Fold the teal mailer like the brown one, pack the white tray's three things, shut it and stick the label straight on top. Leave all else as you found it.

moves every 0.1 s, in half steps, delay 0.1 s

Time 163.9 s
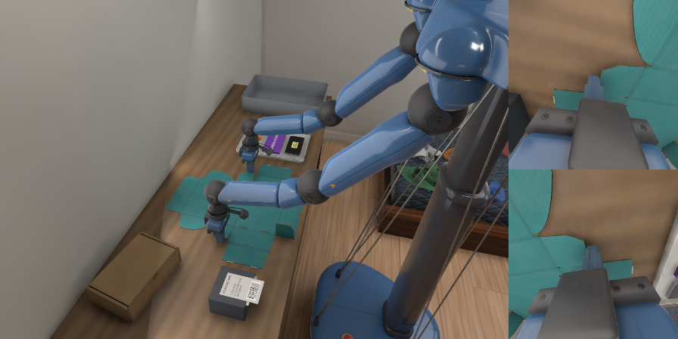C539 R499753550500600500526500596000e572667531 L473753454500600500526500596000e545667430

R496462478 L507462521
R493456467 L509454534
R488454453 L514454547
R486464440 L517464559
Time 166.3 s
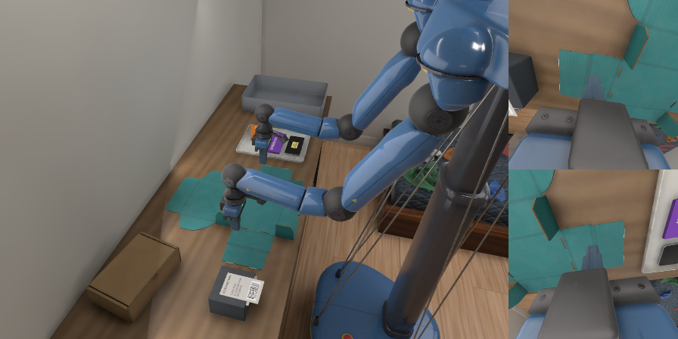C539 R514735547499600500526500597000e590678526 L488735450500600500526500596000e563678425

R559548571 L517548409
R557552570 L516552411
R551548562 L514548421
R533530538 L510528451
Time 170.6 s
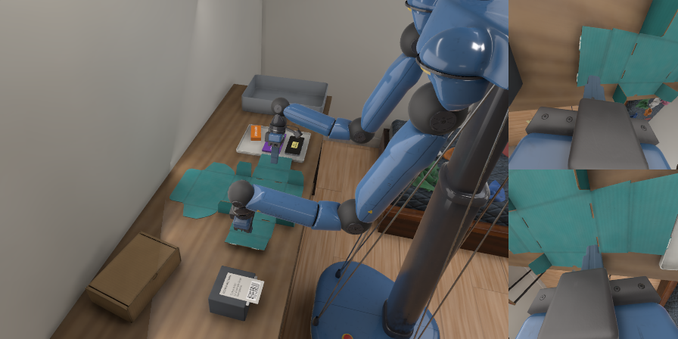C539 R523731538492595470525531591000e602682527 L499731450508595530525468591000e572682417

R487500451482500505500 L514502547518500495500
R491504466486500504500 L510502532513500497500
R497504489 L503504511
R510504532507500498500 L492506469493500502500
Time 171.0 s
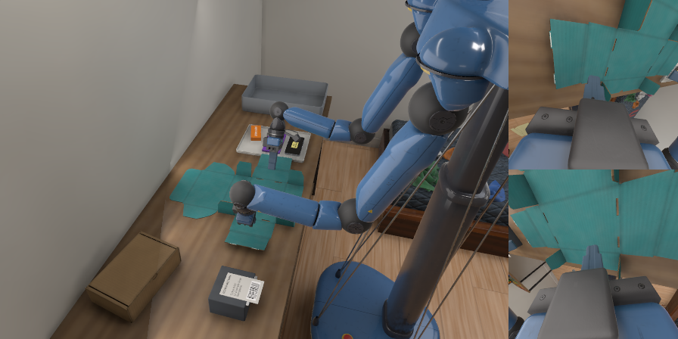C539 R521731529488590458524543587000e602682526 L501731459511590541524457587000e573682418

R521508572518500495500 L481508428482500503500
R525514590524500494500 L475514410476500506500
R525520590527500493500 L476520408473500509500
R520512576525500492500 L480510424475500508500
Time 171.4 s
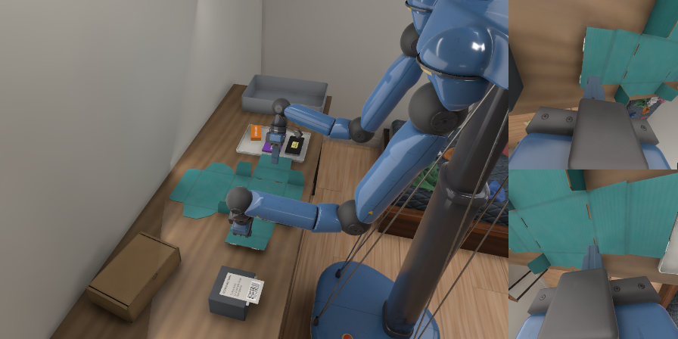C539 R525734545492595471526530592000e602682528 L497734444508596529525470592000e571682416

R515494556522500496500 L486494444479500507500
R510462517519500505500 L497462481486500513500
R497440481515500513510 L514440516494500523510
R471454461509500505508 L540460534502496536508
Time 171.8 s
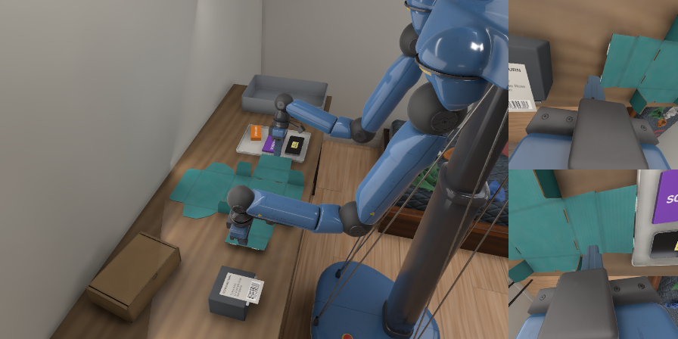C539 R527729553491599486526515595000e604683528 L495729435499599516527485595000e573683415

R448480456503500490513 L565490541507494548513
R433492456500500485500 L573504545510494553500
R431494456500498485509 L571504545512494553519
R432496454500498485500 L571502543512494553500
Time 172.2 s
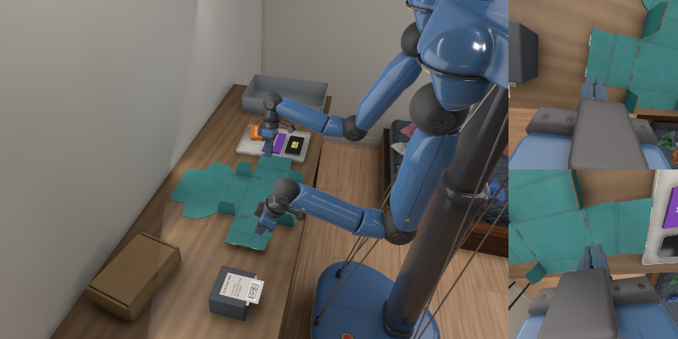C539 R514724542498599489526511596019e591678527 L510726445459589521528490596006e610686409

R436496455500500485506 L572500541510494553518
R442498463501500488500 L567500535510494544500
R450500471500500492500 L558502529510496538500
R453506476500500492500 L553510525508498531500
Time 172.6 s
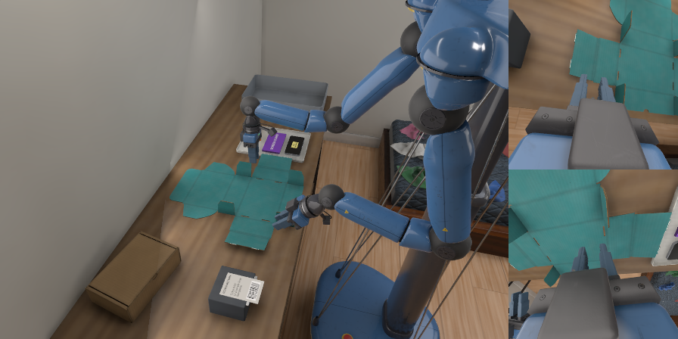C539 R502724535508599490527508596025e577671526 L523726452433570524526493596024e627680395

R449524484 L557528520506500522500
R448540494501500498500 L557542510504500516500
R465532499 L539532503502498509503
L515512500
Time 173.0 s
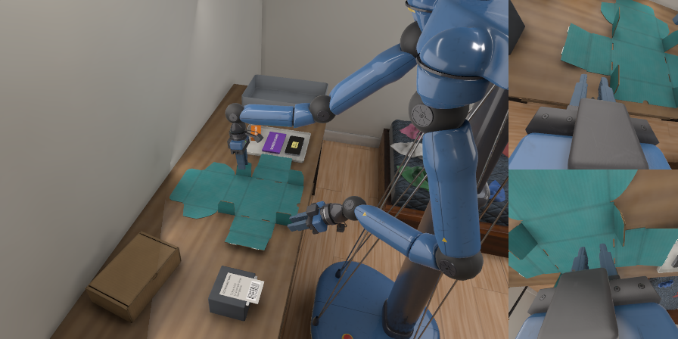C539 R491730532512599490527507596025e564660526 L535733455422558526527494596024e623676377

hold
hold
hold
hold
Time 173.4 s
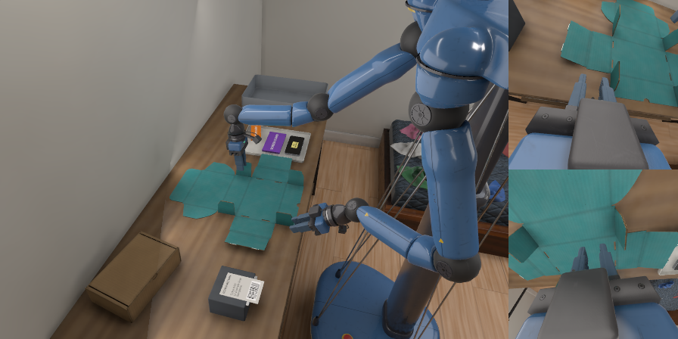C539 R491731532511599490527507596025e562658526 L536733455422557525526494596027e621676375

hold
hold
R505498520498498499500 L483496487497500489494
R508498540496498501500 L468490474493500479488
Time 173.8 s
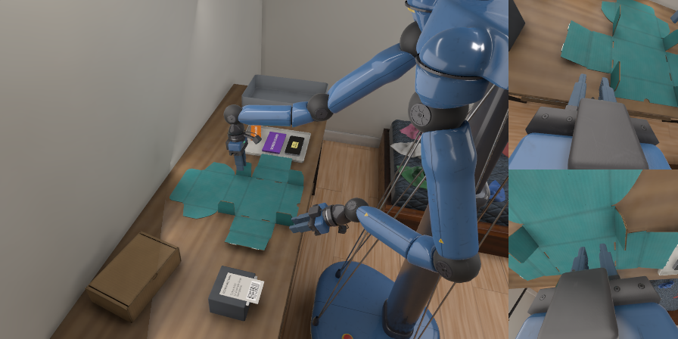C539 R491731532511599490527507596025e562658526 L536733455423559525526494596027e621676375

R509498548493500502500 L462486471492500477500
R509502548 L461488470490502475486
R509514544496500501500 L448494465488502468500
R508524538496498501497 L435502457487502459500
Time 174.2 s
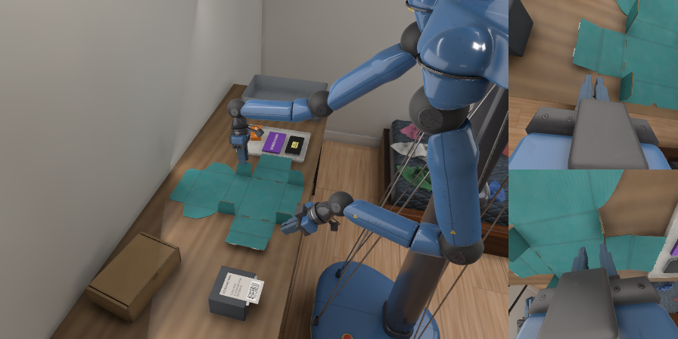C539 R493731543510598486526511596025e563658531 L527731448436574520525495597009e630678389

R509534521 L428510453485502450500
R505542504 L425518450482502445500
R503532497500500500475 L444514462486502461500
L478504483492502483503
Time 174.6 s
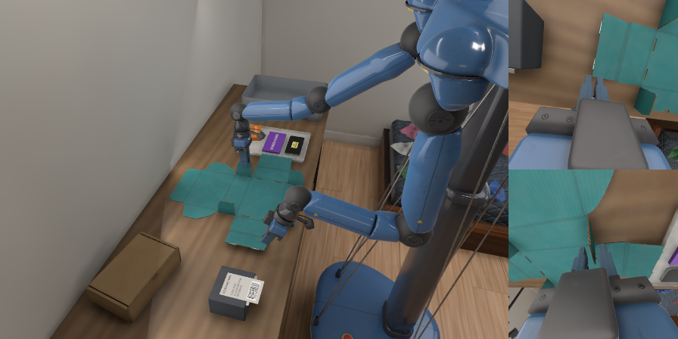C539 R494739546510598484525513596018e561656535 L510733438467593512525497597009e610686409

L501500498497500497503
L504498499498498499491
R503498490 L480508484494500484500
R498500477 L444520464486502461500
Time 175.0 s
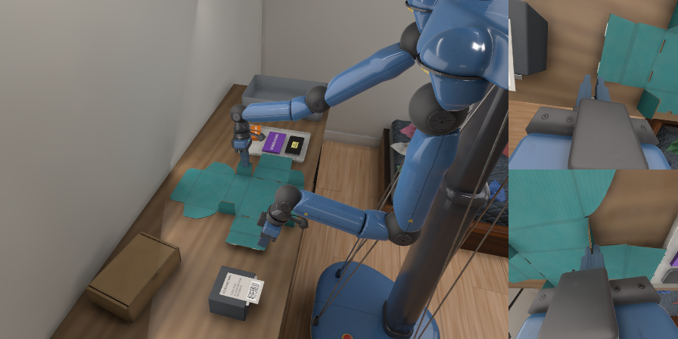C539 R495739546510598484525513596002e561655535 L509734436473596509525498597012e604686411

R496502462 L424534454485500458500
R495502451 L426548452488500468500
R499500450 L455538467495500482500
R504498457500500500512 L487512486497500495500
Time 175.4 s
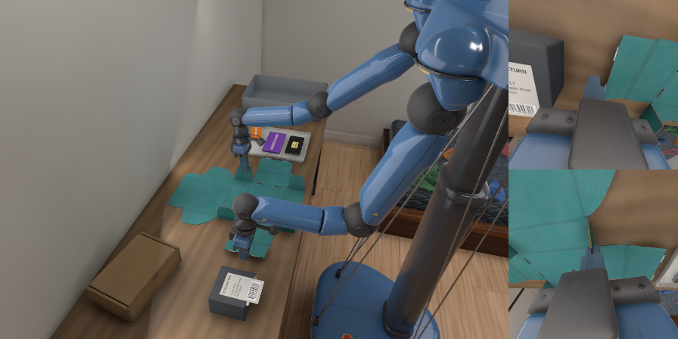C539 R494740537510598484525513596002e563658531 L494742427499600500526500597000e576684416

R506498472
hold
hold
R499500502
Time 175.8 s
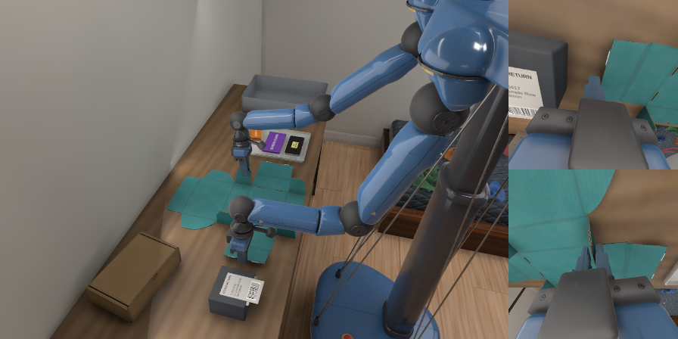C539 R495739532510598484525513596014e564660528 L494743426500600500526500597000e573683416

R503474511501500502500
R513440527505500504494
R540446544509500507500
R568478561514502508486
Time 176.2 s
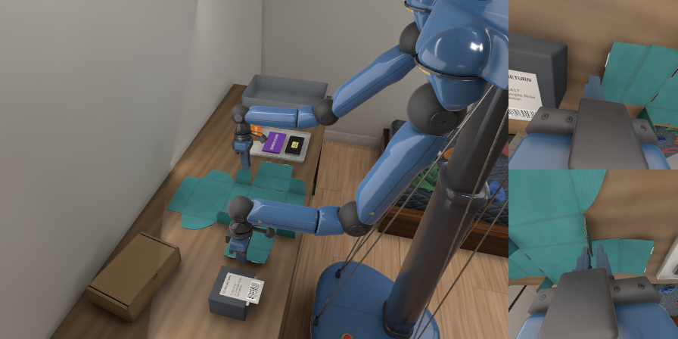C539 R496732536508599487525511596014e568664528 L493743426500600500526500597000e573683416

R583504569516502509500
R583512569516500511500
R579524566510500507500
R573536564506500502500
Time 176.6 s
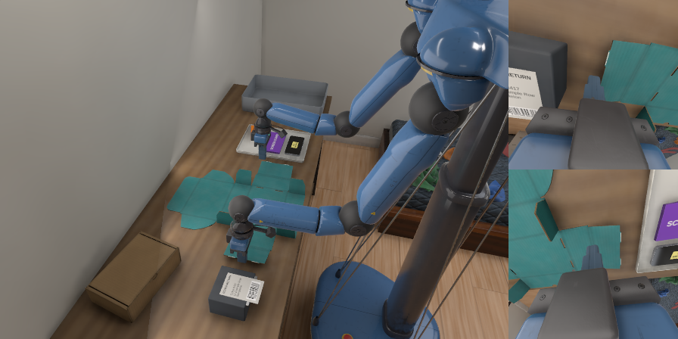C539 R514732551500600498525502597000e588677528 L494743426500600500526500597000e573683416

R572546564504500501500
R570550561
R548534543
R519512516
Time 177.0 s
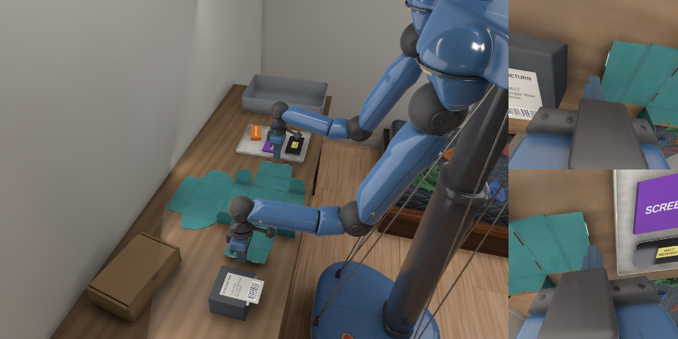C539 R530742564499600500526501597000e601682529 L494743426500600500526500597000e573683416

R502502501
hold
hold
R500512500 L500512500
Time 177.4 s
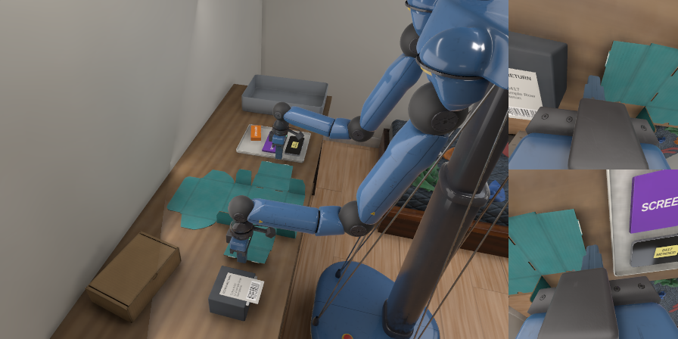C539 R530743565499600500526500597000e602682529 L494743426500600500526500597000e573683416

R502530501 L499532502
R502542499 L501542504
R499542498 L501542504
R496528491 L502530509
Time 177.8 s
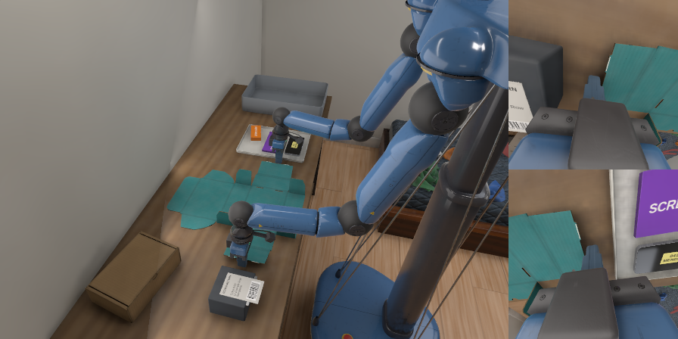C539 R531750565500600500526500597000e602682529 L494750427500600500526500597000e572683416

R496510484 L504510514
R498496485 L504494514
R500488492 L504488507
R498480491 L504480509
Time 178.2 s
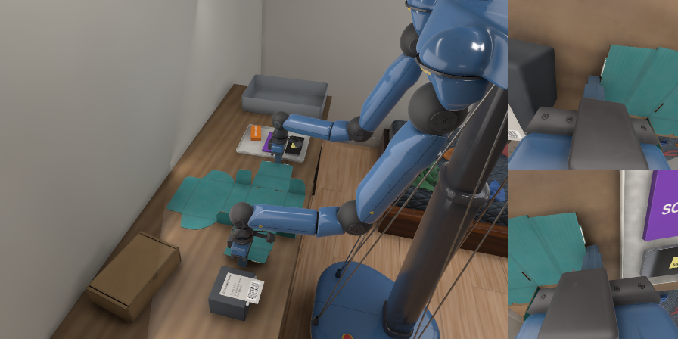C539 R530752563500600500526500597000e602682529 L494752429500600499526501597000e572682417

R497472487 L503470511
R497460482 L505460518
R494450476 L508450525
R491444466489500501500 L509444534511500497500
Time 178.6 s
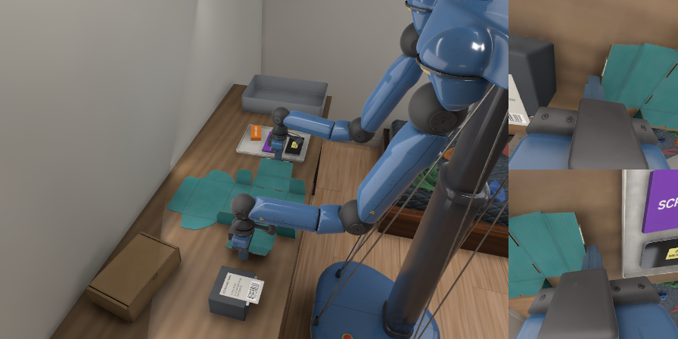C539 R529744560499600500526500597000e602682528 L495744432500600499526501597000e574683417

R490444456478500504500 L511444543522500494500
R491460466480500505500 L509460534520500495500
R496484486
L501498502502500499500
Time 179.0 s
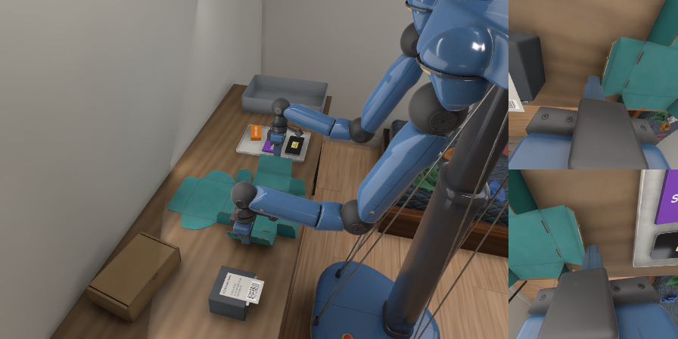C539 R527735552497599489525512596000e602682527 L497735439502599511526488596000e574683417

hold
R501498498 L499498502
R495494480489500503500 L507494521511500497500
R489488451473500507500 L514488547525500492500
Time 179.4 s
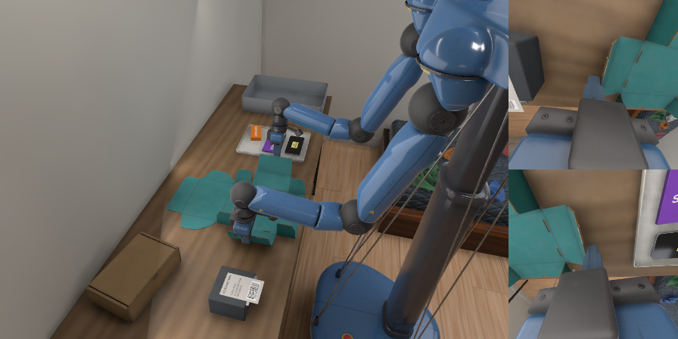C539 R527734550496599485525516596000e602682527 L497734441504599515525484595000e573683417

R486486440469500508500 L518486561529500492500
R484488437471500507500 L518488563529500493500
R485494442476500506500 L515494556524500494500
R487498449479500507500 L513498549521500493500
